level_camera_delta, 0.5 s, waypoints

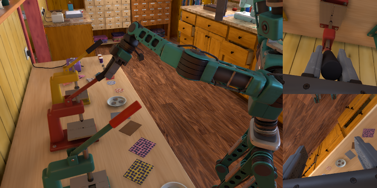R 309 168 902, 0 100 0, -39 0 -92, 94. L -144 383 830, -60 77 -20, 31 0 -95, 30. Camera 1543, -1 50 86, 100 1 0

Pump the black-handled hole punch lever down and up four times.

R500500500 L520570510486500542470
